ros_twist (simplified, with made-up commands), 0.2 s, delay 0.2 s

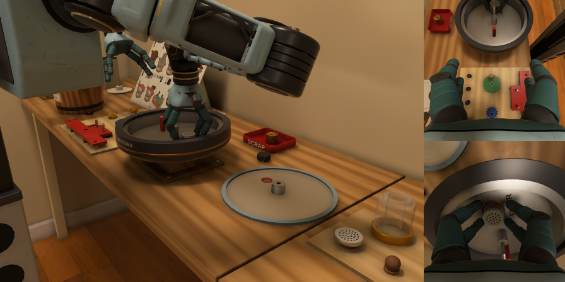R 334 -66 892, 2 5 -100, -92 38 0, 37, tips 19 -27 131, 19 26 131, -19 26 131, -19 -26 131. L 370 242 1007, -8 -66 -74, -99 12 0, 112, tips 19 66 131, 19 -66 131, -19 -66 131, -19 66 131. Base. Camera -185 -729 1202, 62 69 -36, 74 -67 -2

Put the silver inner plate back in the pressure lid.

right_twist: {linear: {x: 0.115, y: -0.087, z: 0.116}, angular: {x: 0.17, y: -0.63, z: 0.11}}
right_gripper: {position: 0.036}
right_thumb: {thumb_x: 0.000, thumb_y: 0.000, thumb_z: 0.000}
right_index: {index_x: 0.000, index_y: 0.000, index_z: 0.000}
right_middle: {middle_x: 0.000, middle_y: 0.000, middle_z: 0.000}
right_ring: {ring_x: 0.000, ring_y: 0.000, ring_z: 0.000}
left_twist: {linear: {x: 0.000, y: 0.000, z: 0.000}, angular: {x: 0.00, y: 0.00, z: 0.00}}
left_gripper: {position: 0.112}
left_thumb: {thumb_x: 0.000, thumb_y: 0.000, thumb_z: 0.000}
left_index: {index_x: 0.000, index_y: 0.000, index_z: 0.000}
left_middle: {middle_x: 0.000, middle_y: 0.000, middle_z: 0.000}
left_ring: {ring_x: 0.000, ring_y: 0.000, ring_z: 0.000}
cmd_vel: {linear: {x: 0.000, y: 0.000}, angular: {z: 0.00}}
